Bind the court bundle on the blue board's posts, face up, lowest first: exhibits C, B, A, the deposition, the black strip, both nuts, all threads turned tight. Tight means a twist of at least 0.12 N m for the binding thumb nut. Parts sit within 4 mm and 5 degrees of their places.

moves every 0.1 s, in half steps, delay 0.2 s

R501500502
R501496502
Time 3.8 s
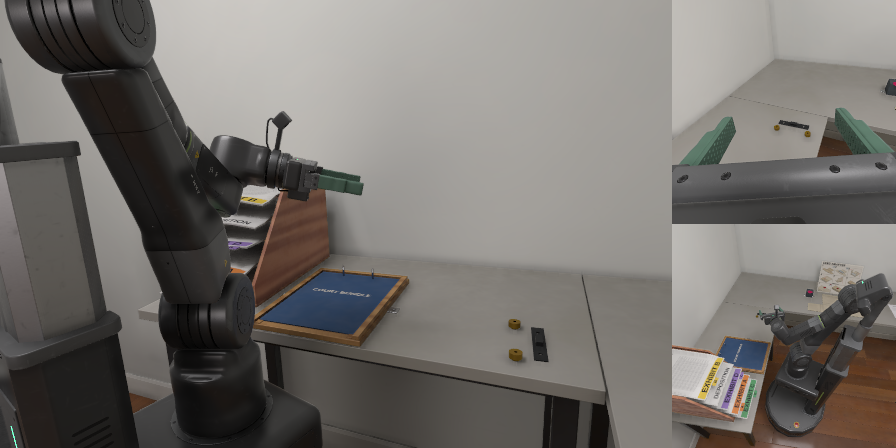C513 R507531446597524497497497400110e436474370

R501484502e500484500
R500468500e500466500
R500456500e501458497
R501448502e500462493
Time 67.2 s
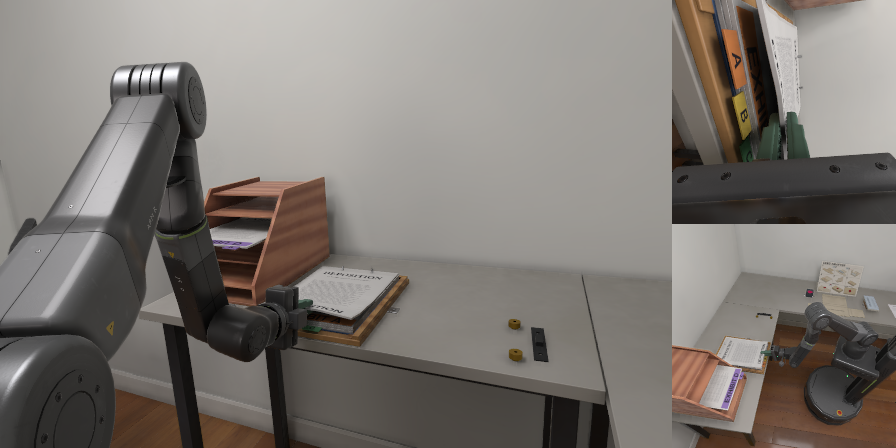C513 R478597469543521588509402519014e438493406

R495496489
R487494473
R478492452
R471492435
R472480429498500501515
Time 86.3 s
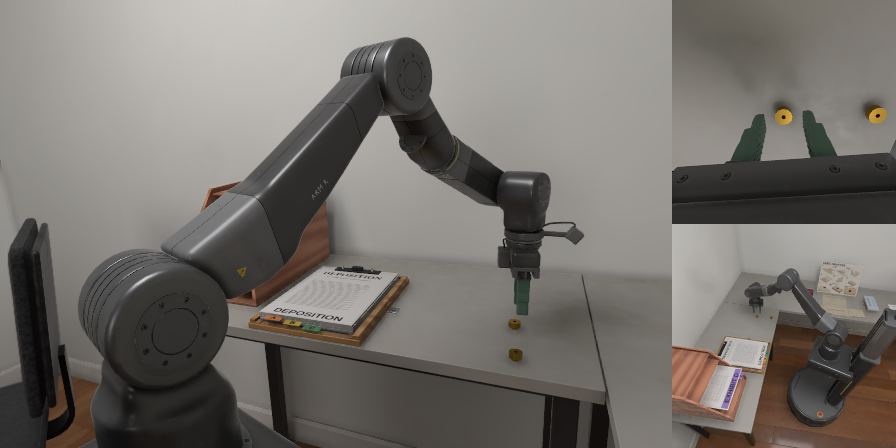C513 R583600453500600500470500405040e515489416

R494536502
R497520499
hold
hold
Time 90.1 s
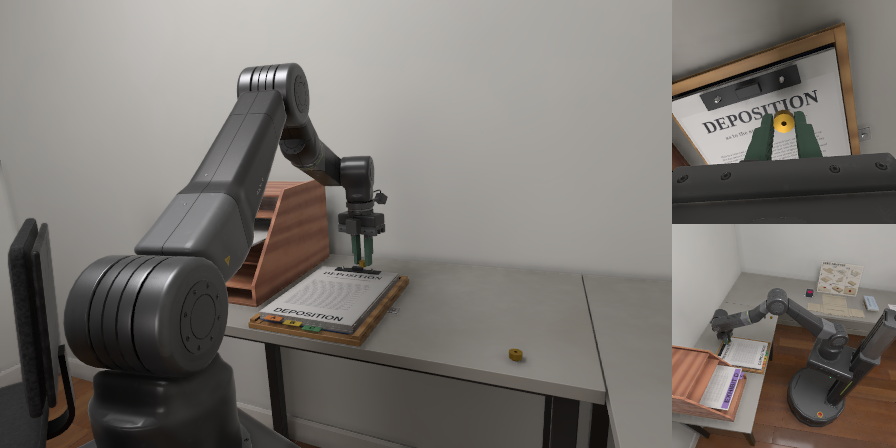C513 R506593521500600499583499444022e469494448

R465502530500482500500
R483500514500492500500
hold
R501496497
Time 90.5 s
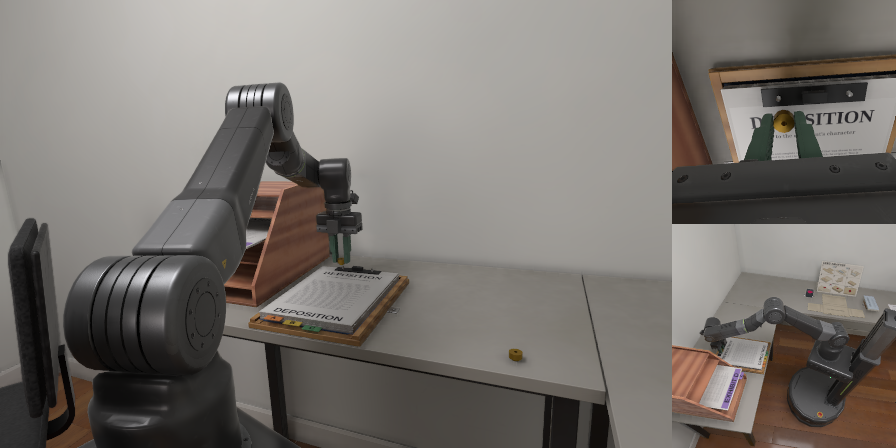C513 R496594531500600499592499460022e464499452

hold
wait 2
R502498496
hold
hold
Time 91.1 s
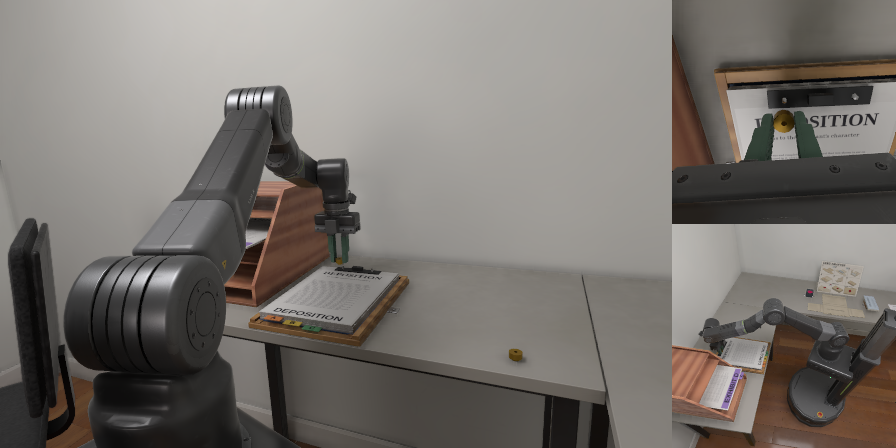C513 R496594531500600500592500460022e464498451

hold
R506502508
R511506517
R510512515
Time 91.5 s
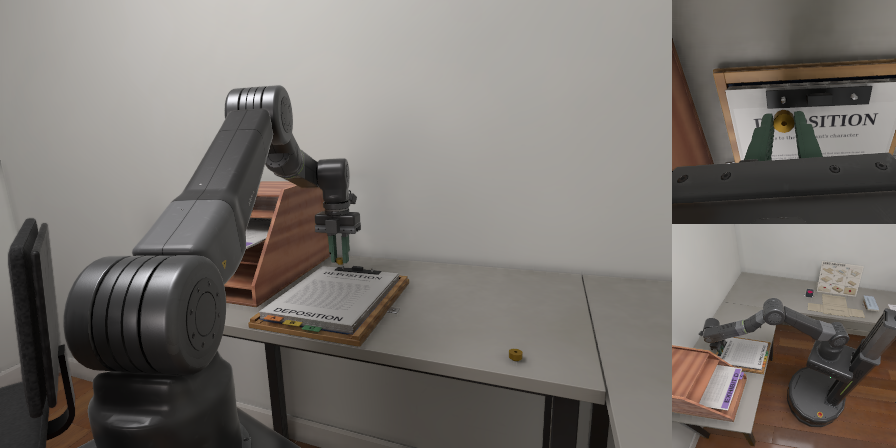C513 R496594531500600500592500460022e464498451

R503512505
R500510500
R501510497
hold
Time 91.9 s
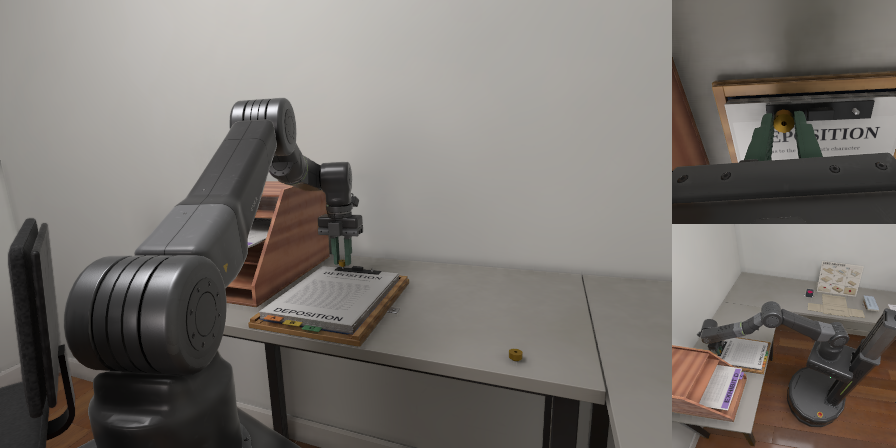C513 R498597534500600500592500460022e465504454

hold
R501502497500546500500
R501502497500592500500
R501502497500610500500
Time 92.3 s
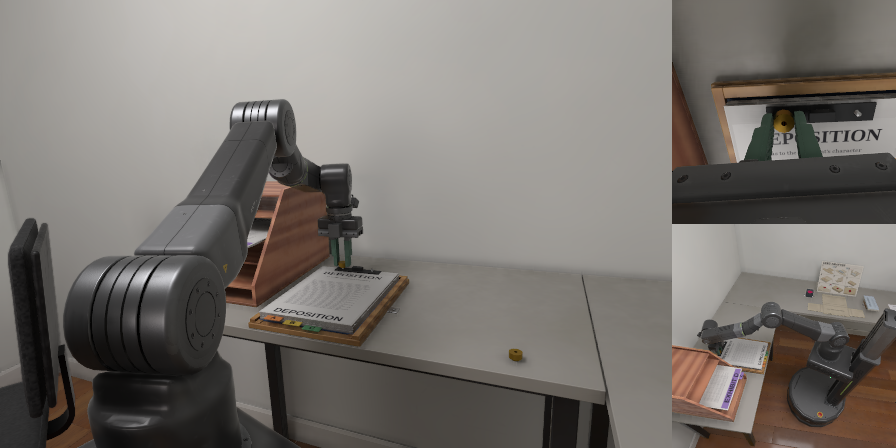C513 R498598534500600500590500456022e465504454

R501502497500612500500
R502502496502612499500
R502502496502612499500
R501502494500612500500
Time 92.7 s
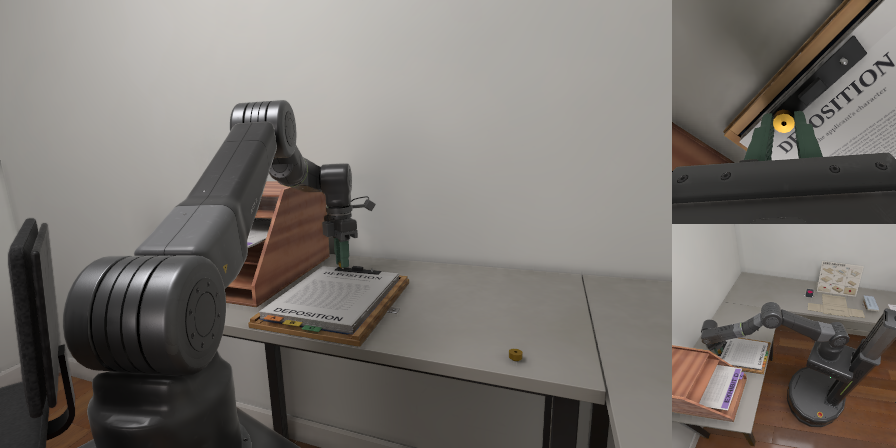C513 R498598534500600500530500405022e465505454

R501502494500612500500
R501502494502612499500
R501502494502612499500
R501502494500610500500
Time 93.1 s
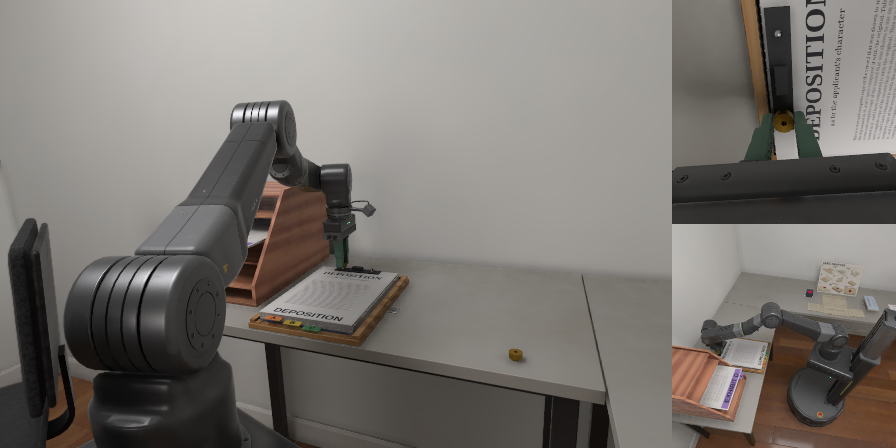C513 R498598534500600500449500414022e465504454

R501502494500610500500
R501502494500612500500
R501502494500612500500
R501502494500612500500
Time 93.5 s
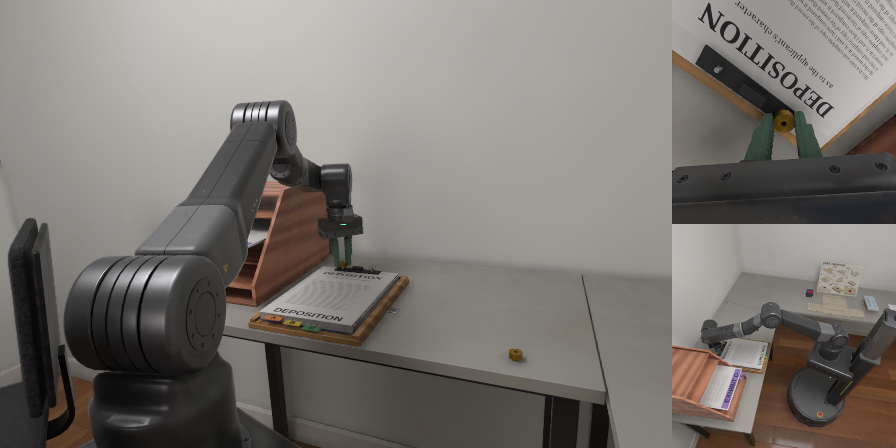C513 R498598534500600500401500489022e465505454

R501502494500612500500
R501502494500612500500
R501502494500612500500
R501502494500612500500
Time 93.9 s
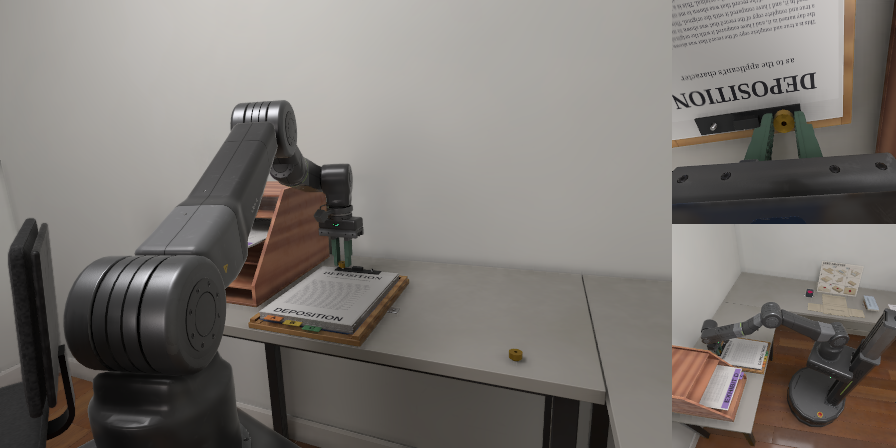C513 R498598534500600500425500567022e465505454

R499502496500612500500
R499502496500612500500
R499502496500612500500
R499502496500612500500
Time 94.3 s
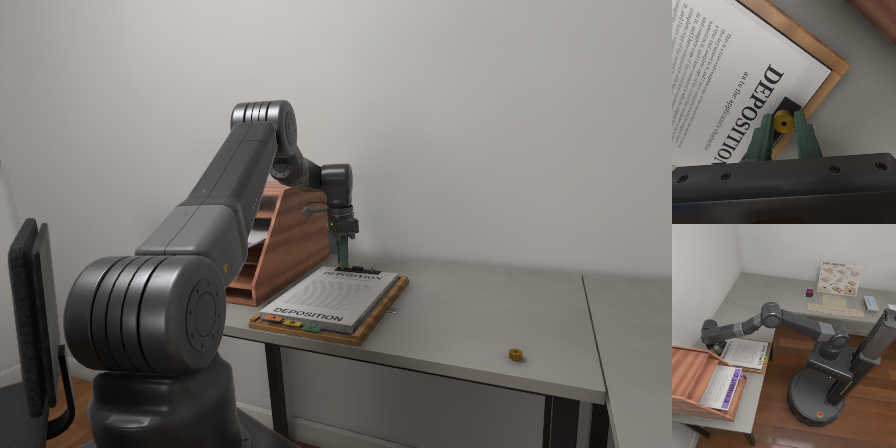C513 R498598534500600500499500600022e465504454

R499502496500612500500
R499502496500612500500
R499502496500612500500
R499502496500612500500
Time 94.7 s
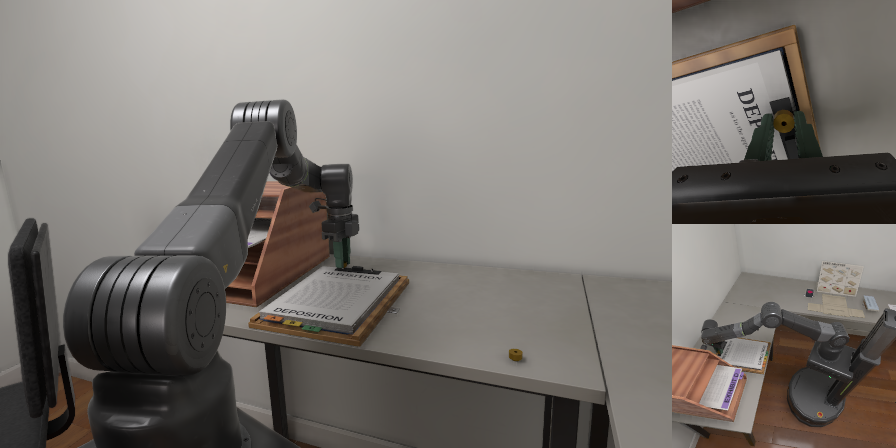C513 R498598534500600500574500567022e465504454

R499502496500604500510
R499502496500566500506
R499502496500526500500
hold
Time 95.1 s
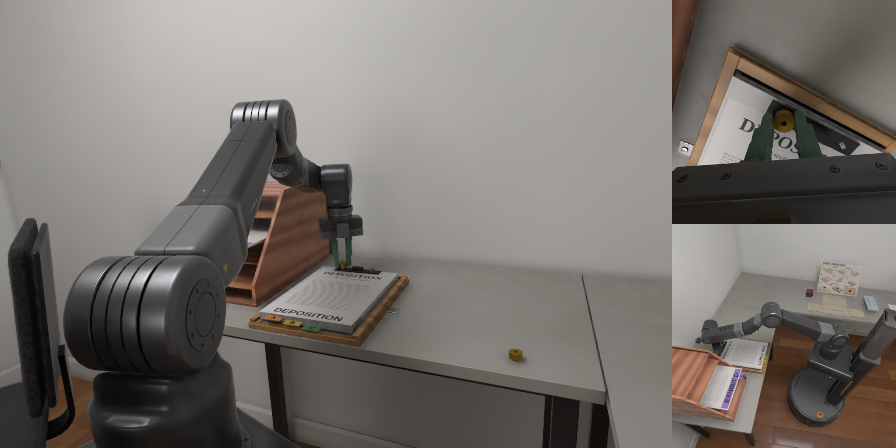C513 R498598534500600500600500505022e465504454

hold
hold
hold
hold
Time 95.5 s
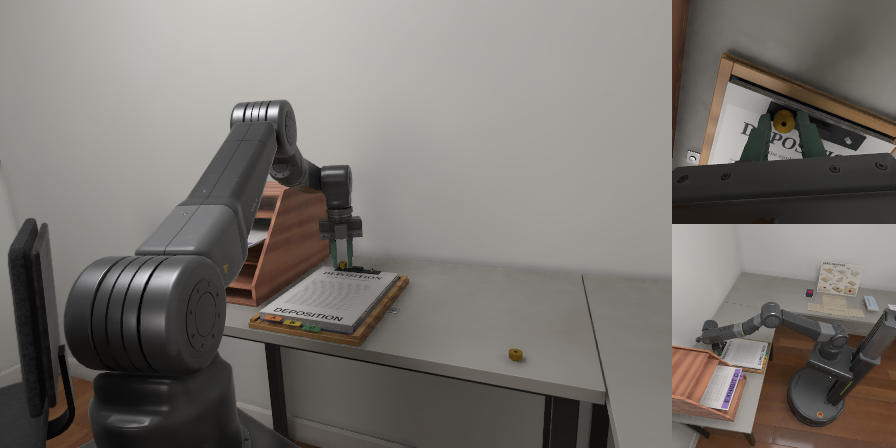C513 R498598534500600500600500502028e465504454

hold
R501498497500454500500
R501498497500408500500
R501498497500392500500
R501496497500390500500
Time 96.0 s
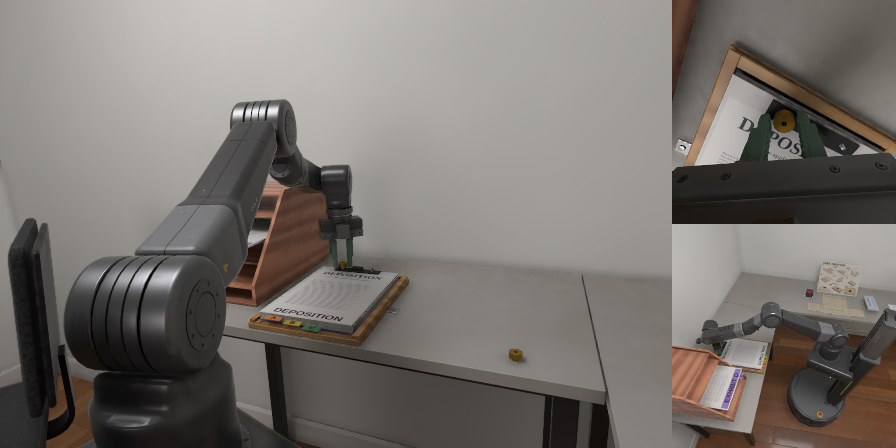C513 R498598534500600500594500535028e465504454

R501496497500388500500
R499498498500390500500
R499498498500390500500
R501498497500390500500
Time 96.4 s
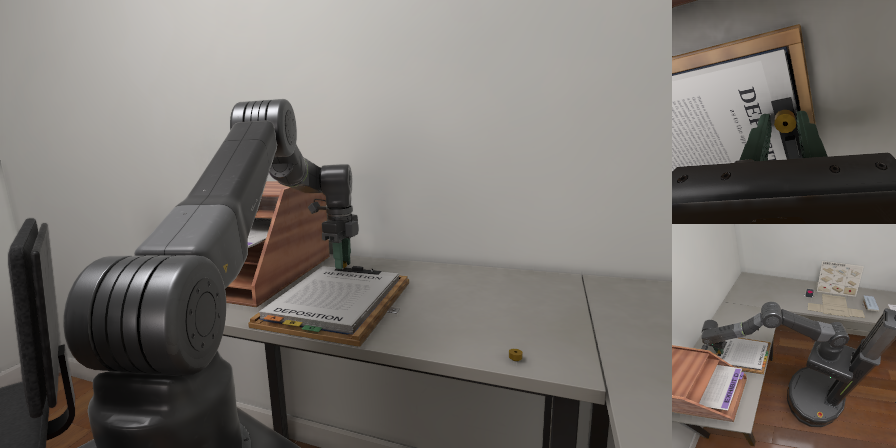C513 R498598534500600500537500593028e465504454

R501496497500390500500
R501498497500390500500
R499498498500390500500
R501498497500390500500
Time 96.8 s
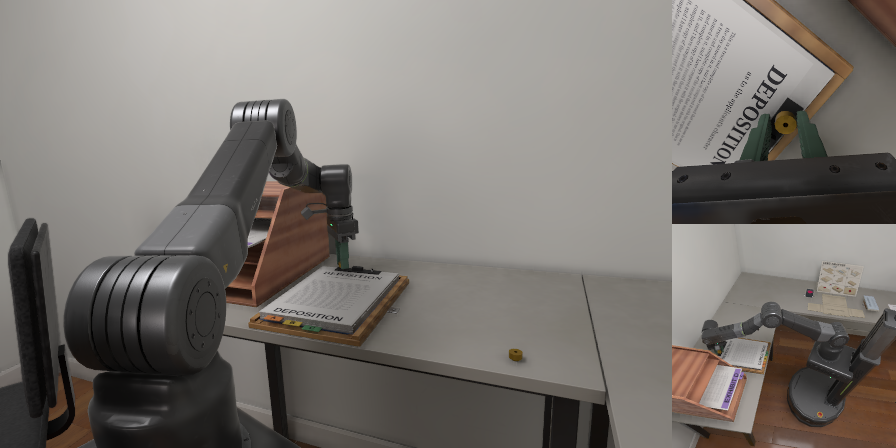C513 R498598534500600500456500590028e465504454

R501496497500390500500
R501496497500390500500
R499498498500388500500
R499498498500388500500
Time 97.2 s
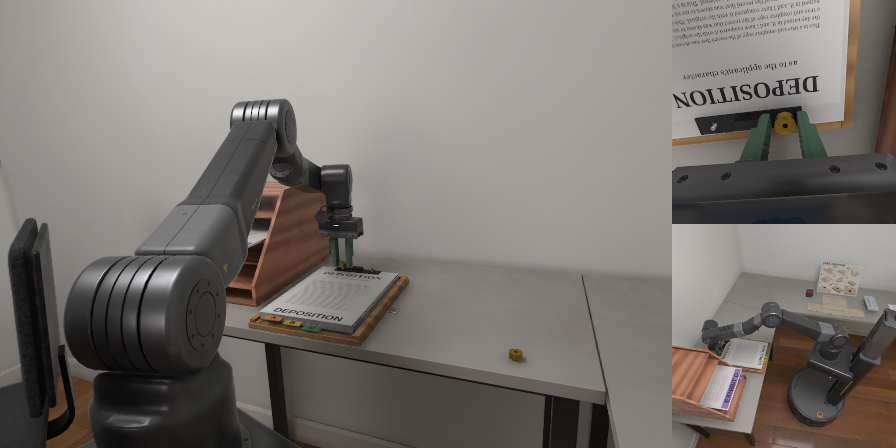C513 R498598534500600500404500528028e465504454

R501498497500390500500
R501498497500390500500
R501498497500390500500
R501496497500390500500
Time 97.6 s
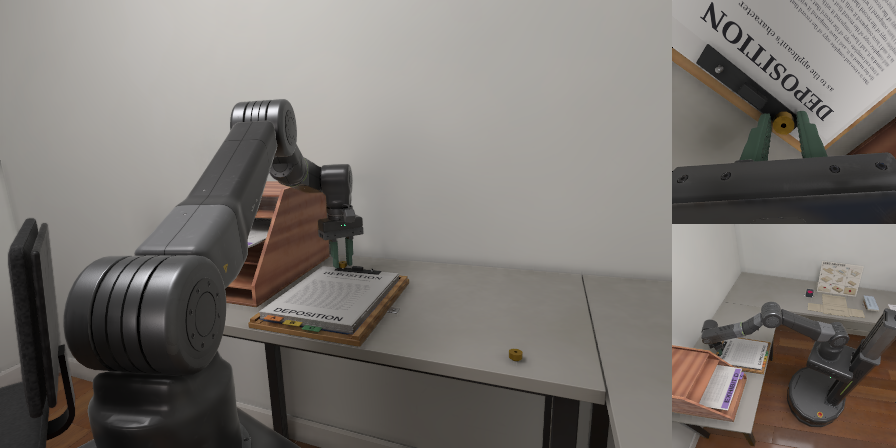C513 R498598534500600500410500456028e465504454

R501496497500390500500
R501498497500390500500
R499498498502390499500
R499498498502390499500
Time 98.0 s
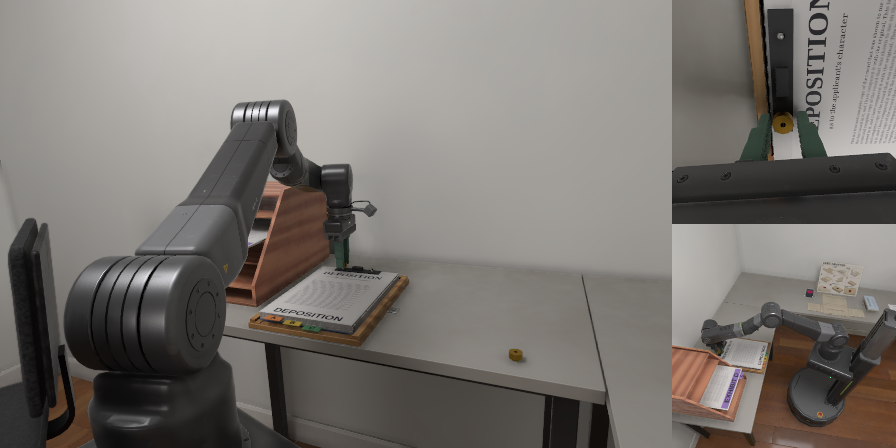C513 R498598534500600500482499402028e465504454

R501496497500390500500
R501498497500390500500
R501498497500390500500
R501496497500396500491
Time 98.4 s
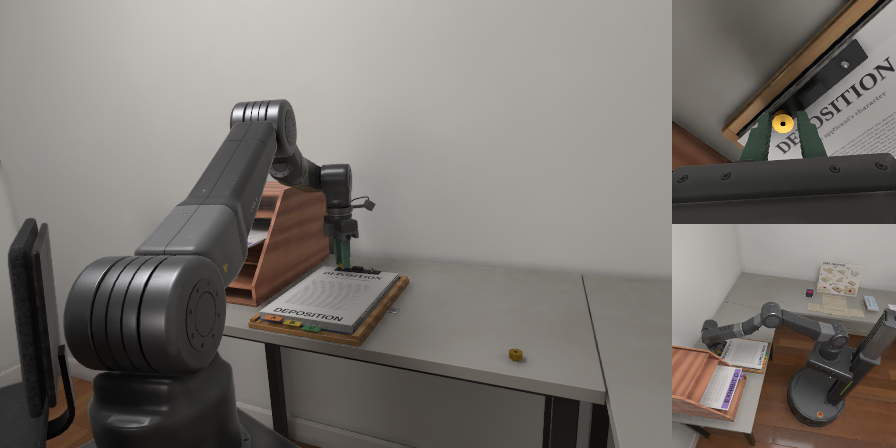C513 R498598534500600500561500421028e465504454

R499496498500434500500
R499498498500476500500
hold
hold
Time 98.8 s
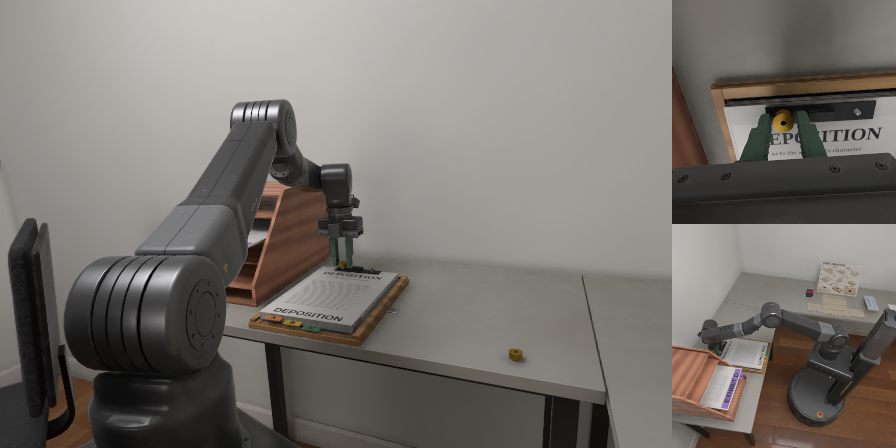C513 R498598534500600500592500460028e465504454

hold
hold
R501498497500500500495
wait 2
R501498497500546500500
R501498497500592500500
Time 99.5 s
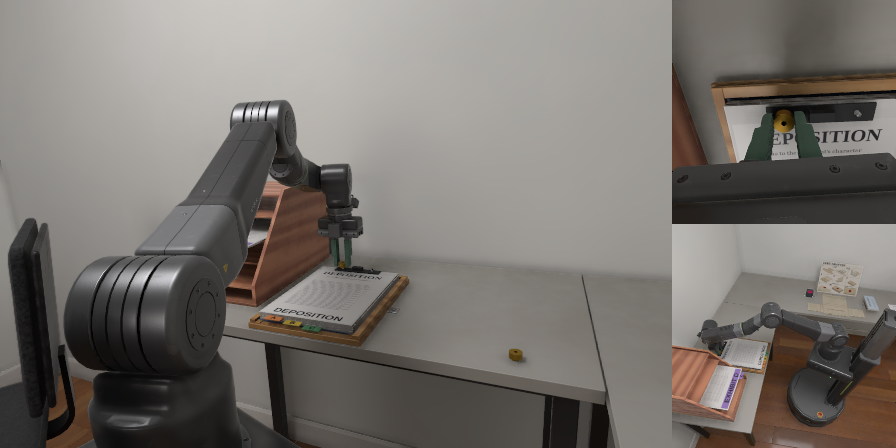C513 R498598534500600500592500460022e465504454

R501498497502608499500
R501498497502610499500
R501498497500610500500
R502498496500610500500
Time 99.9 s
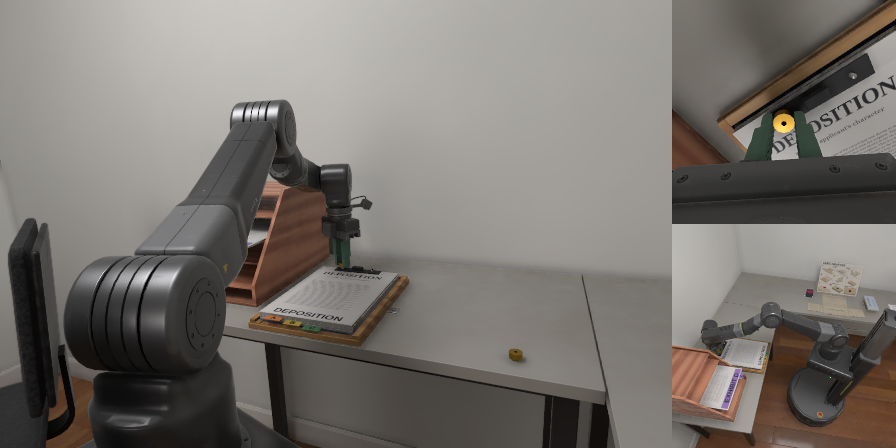C513 R498598534500600500549500413022e465504454

R501498494502612499500
R501498494500612500500
R501498494500610500500
R501498494500610500500
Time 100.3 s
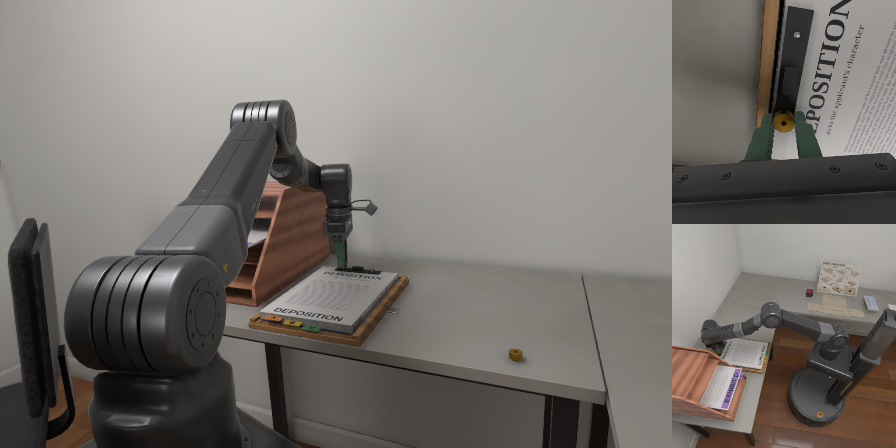C513 R498598534500600500458500409022e465504454

R501498494500610500500
R501498494500610500500
R501498494500610500500
R500498493500610500500
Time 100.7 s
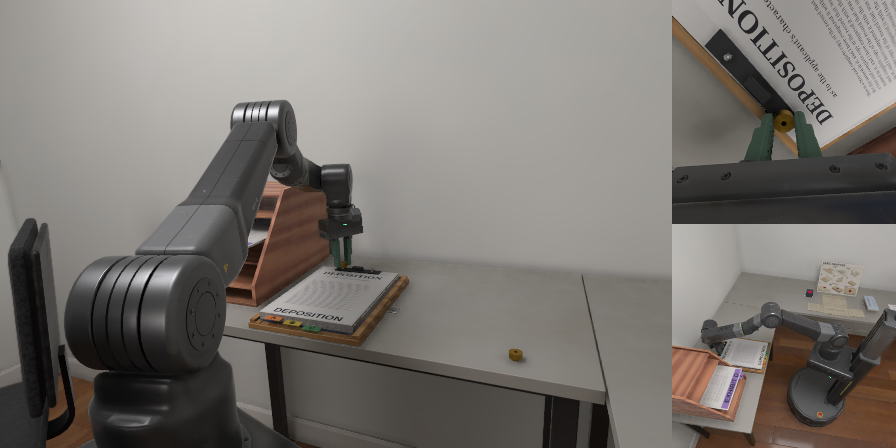C513 R498598534500600500408500460022e465504454

R500498493500610500500
R498498494500610500500
R498498494500612500500
R498498494500612500500
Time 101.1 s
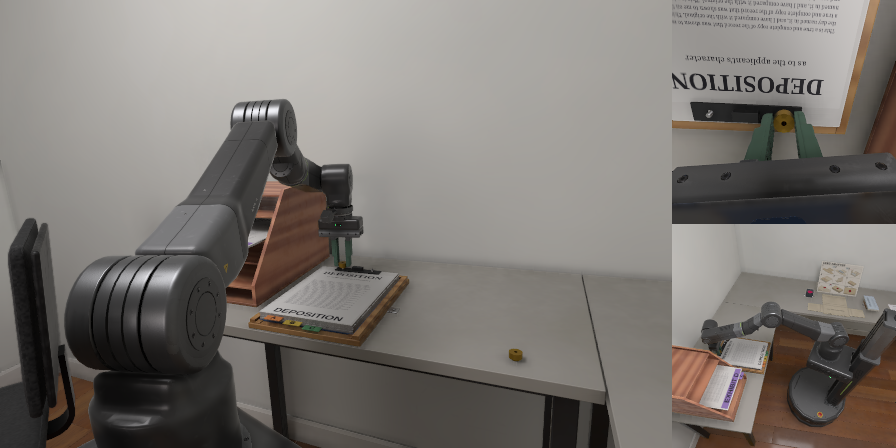C513 R498598534500600501409500541022e465504454

R498498494500610500500
R498498494498610501500
R499498496498610501500
R499498496500610500500
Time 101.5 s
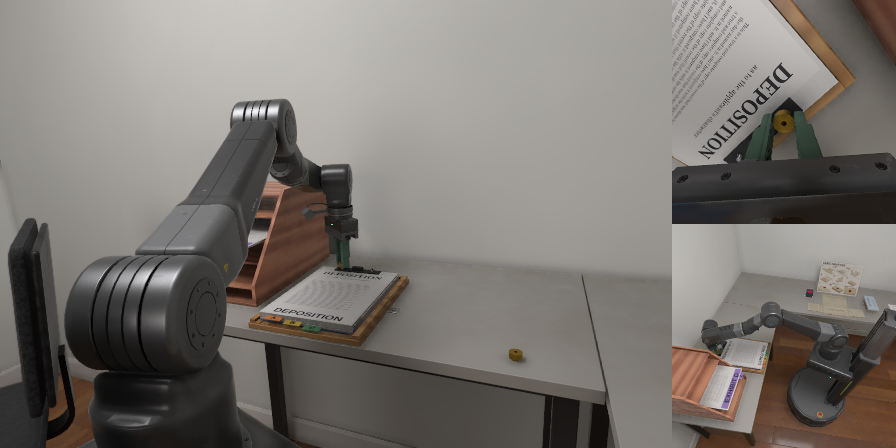C513 R498598534500600500469500595022e465504454

R499498496500610500500
R499498496500610500500
R499498496500610500500
R499498496500610500500
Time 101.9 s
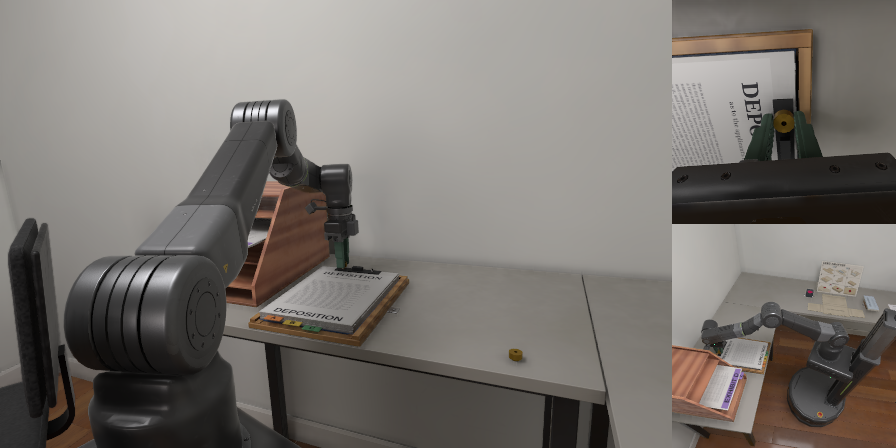C513 R498598534500600500550500587022e465504454

R499498496500610500500
R499498496500604500510
R499498496500566500506
R499498496500524500500
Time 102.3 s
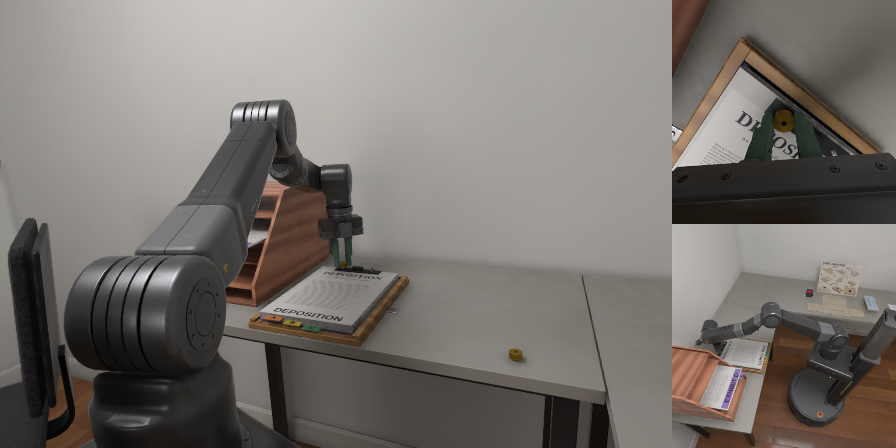C513 R498598534500600500599500513022e465504454

hold
hold
hold
hold
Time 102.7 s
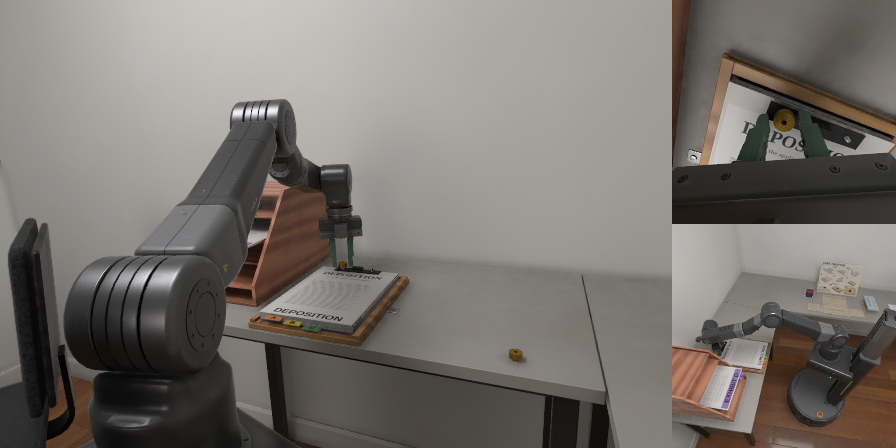C513 R498598534500600500600500502028e465504454

hold
R499498498500454500500
R499498498500408500500
R501498497500392500500
R501496497500390500500
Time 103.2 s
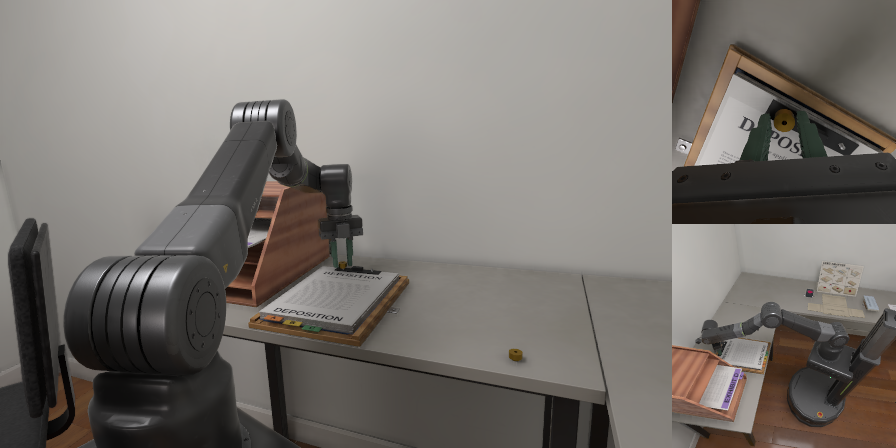C513 R498598534500600500597500526028e465504454

R501496497501390502500
R501498497501390502500
R501498497500390500500
R499498498500390500500
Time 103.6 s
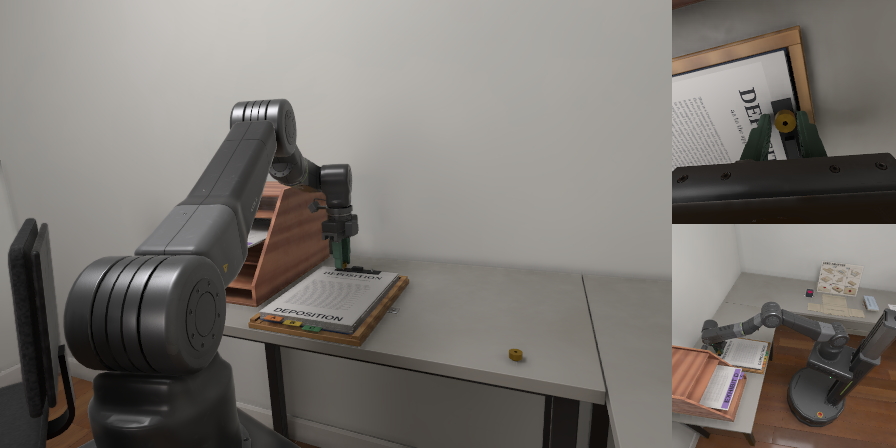C513 R498598534500600500537500593028e465504454

R499498498500388500500
R501498497500388500500
R501498497500390500500
R501498497500390500500
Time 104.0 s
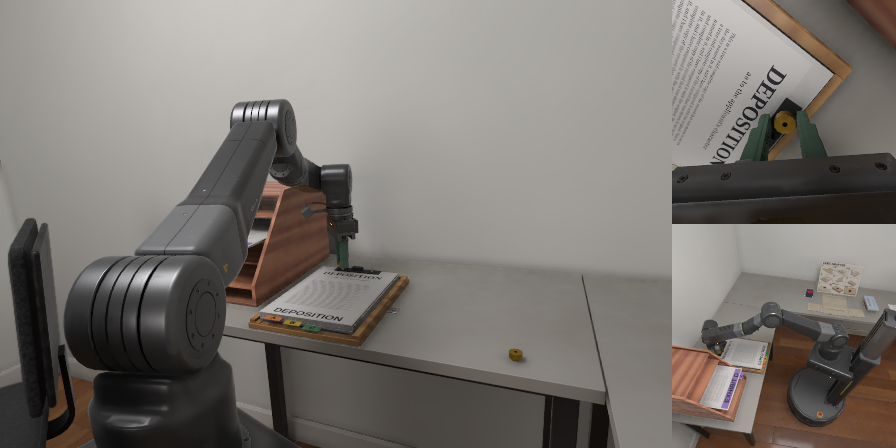C513 R498598534500600500455500589028e465504454

R501498497500390500500
R501496497500390500500
R501496497500390500500
R501498497500390500500
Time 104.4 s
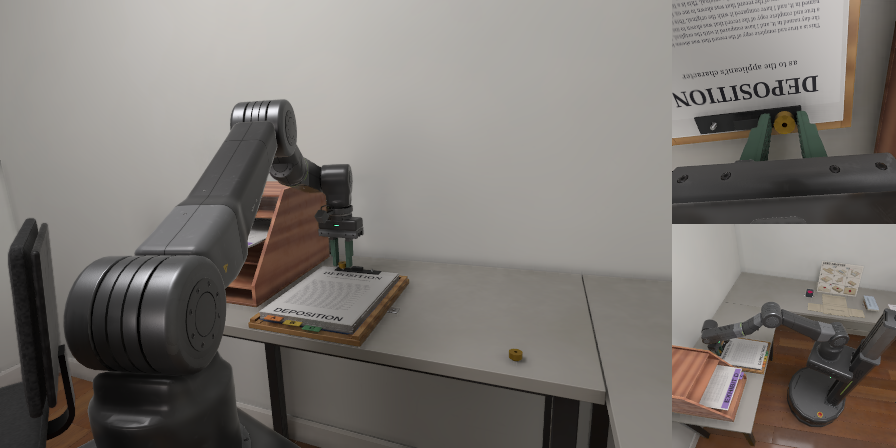C513 R498598534500600500407500537028e465504454

R501498497500390500500
R499498498500390500500
R499498498500390500500
R501498497500390500500
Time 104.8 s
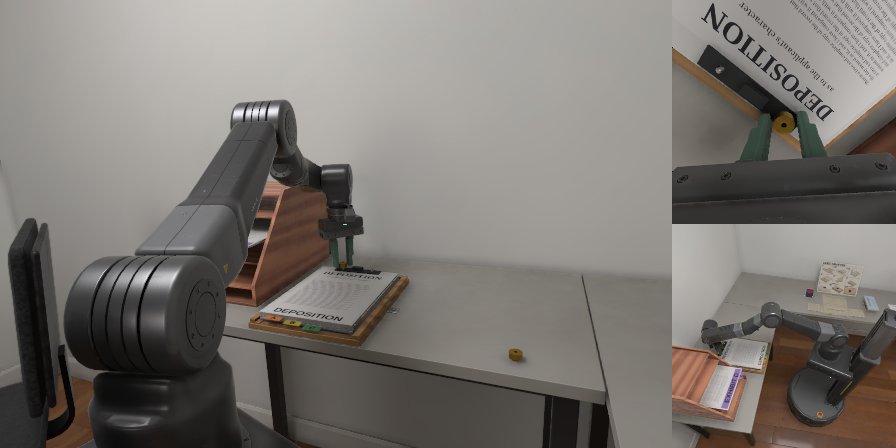C513 R498598534500600500410500456028e465504454

R501498497502390499500
R501496497502390499500
R499496498500390500500
R499498498500388500500
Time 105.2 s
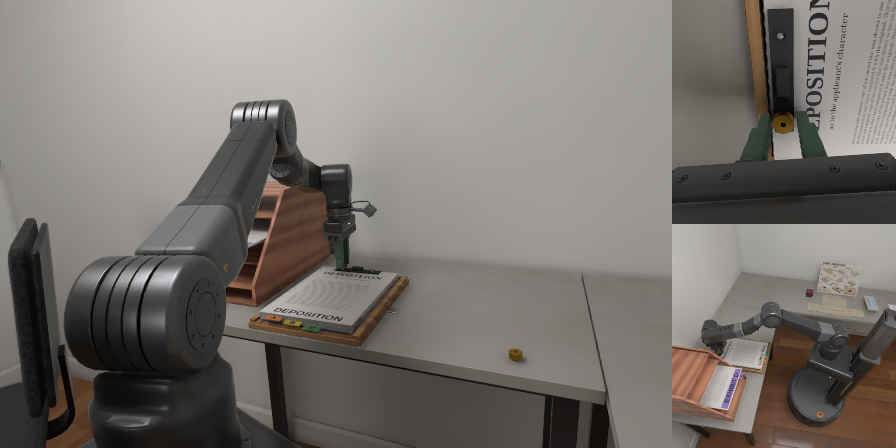C513 R498598534500600500472500404028e465504454

R501500497500388500500
R501498497500390500500
R501496497500390500500
R501496497500398500491
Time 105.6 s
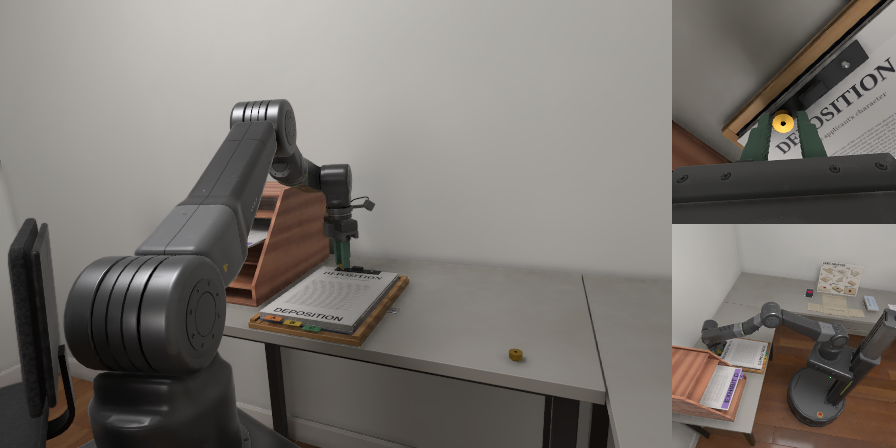C513 R498598534500600500561500421028e465504454

R501498497500436500500
R501498497500476500500
hold
hold
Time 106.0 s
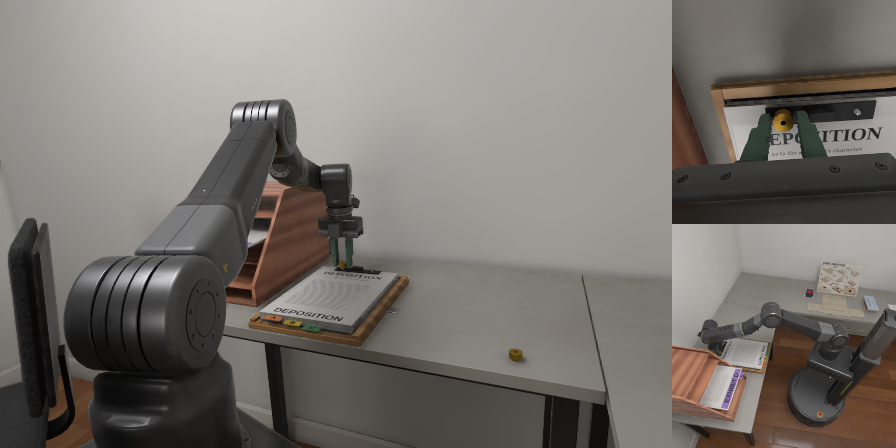C513 R498598534500600500591500459023e465504454

R499498496500500500500
R499498496500500500496
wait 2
R501498497500546500500
R501498497500592500500
R501498497500610500500
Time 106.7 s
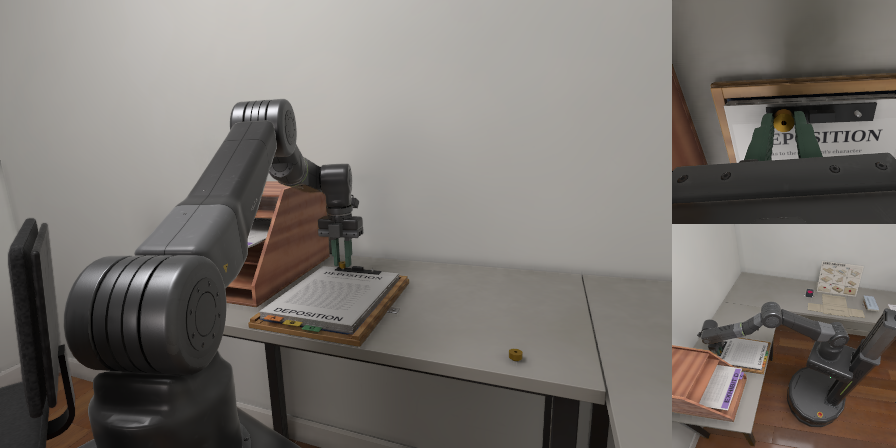C513 R498598534500600500585500448022e465504454

R501498497500610500500
R499498496500610500500
R499498496500610500500
R499498496500610500500
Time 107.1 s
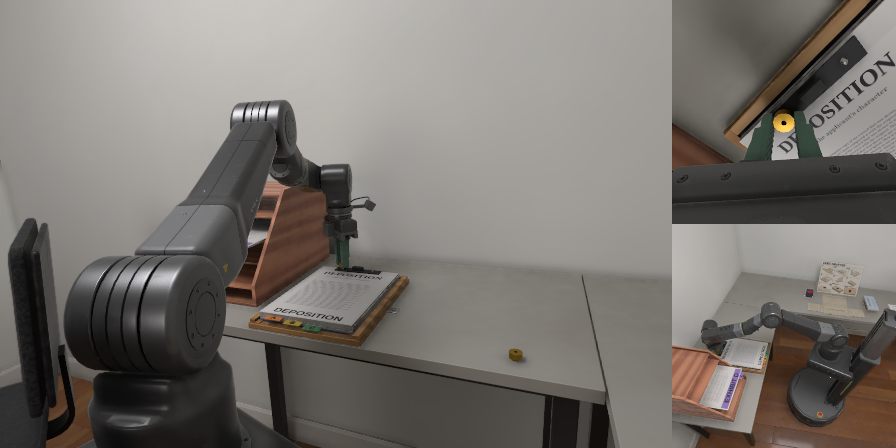C513 R498598534500600500530500405022e465504454

R501498494500610500500
R501498494500610500500
R501498494500612500500
R501498494500612500500
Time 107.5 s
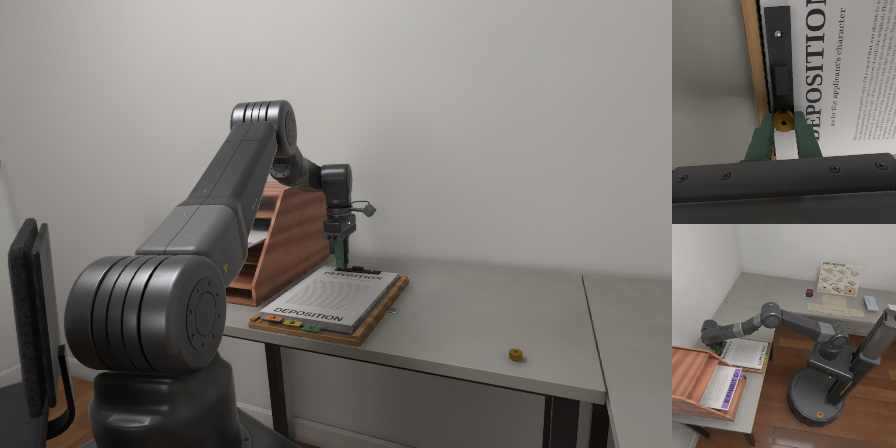C513 R498598534500600500449500414022e465504454

R501498494500610500500
R500498493500610500500
R500498493500610500500
R498498494499610498500
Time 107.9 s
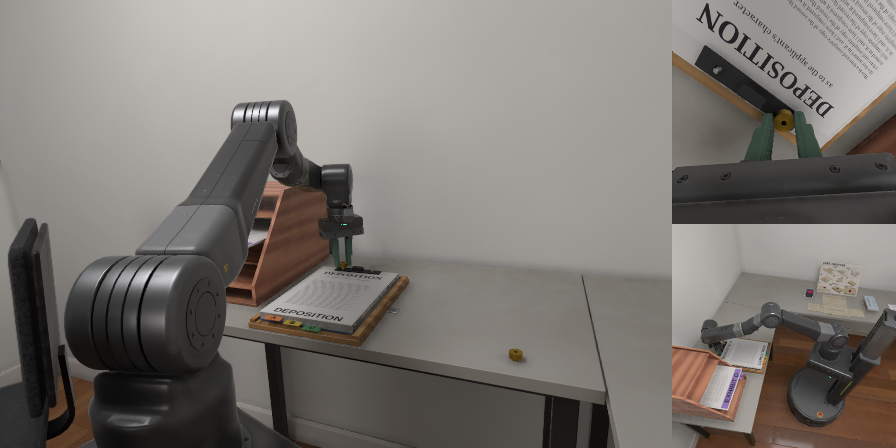C513 R498598534500600500402500480022e465504454

R498498494500610500500
R498498494500610500500
R500498493498610501500
R498498494498610501500
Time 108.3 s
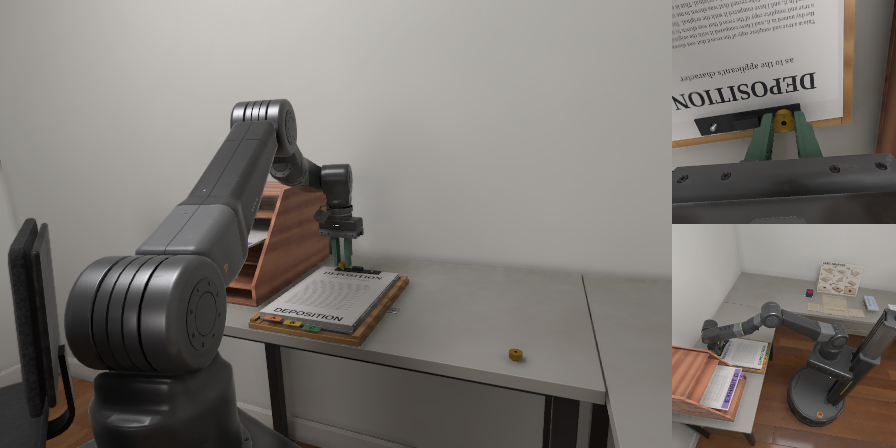C513 R498598534500600501426500567022e465504454

R498498494498610501500
R498498494500612500500
R498498494500612500500
R499498496500610500500
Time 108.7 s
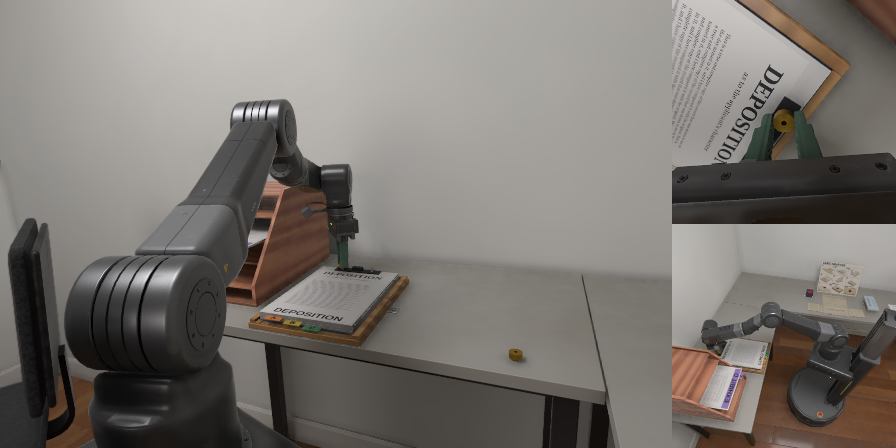C513 R498598534501600500489500599022e465504454

R499498496501610502500
R499498496501610502500
R499498496500610500500
R498498497500610500500
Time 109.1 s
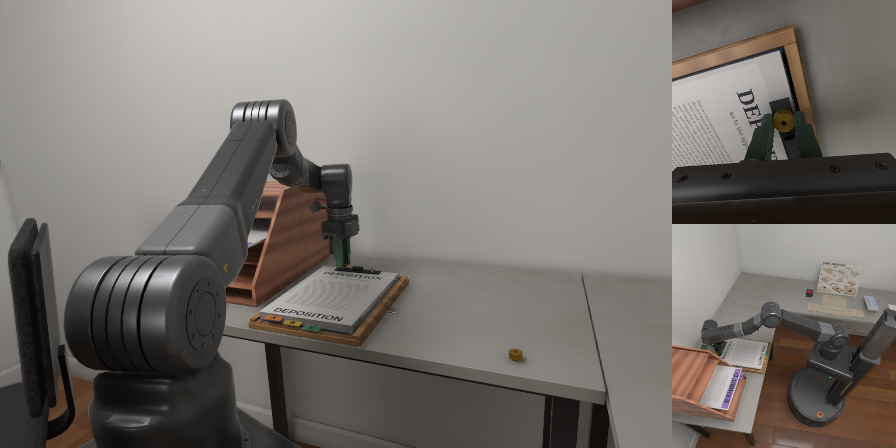C513 R498598534500600500567500574022e465504454

R498498497500602500510
R499498496500566500506
hold
R501498497500504500500
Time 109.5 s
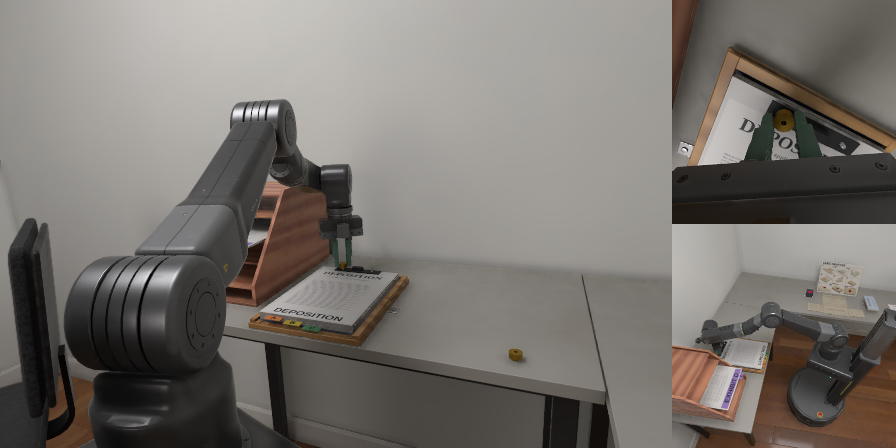C513 R498598534500600500600500504022e465504454

hold
hold
hold
hold
hold
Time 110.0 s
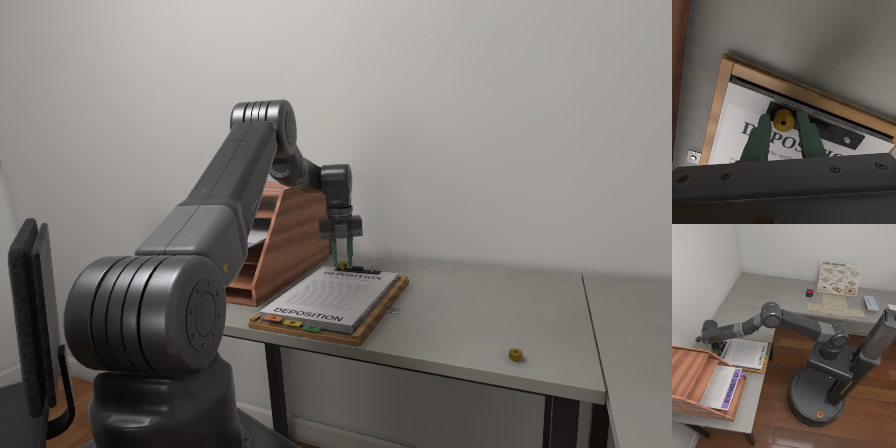C513 R498598534500600500600500502028e465504454

R501496497500454500500
R501496497500408500500
R499498498500392500500
R498498497500390500500
R501498497500388500500
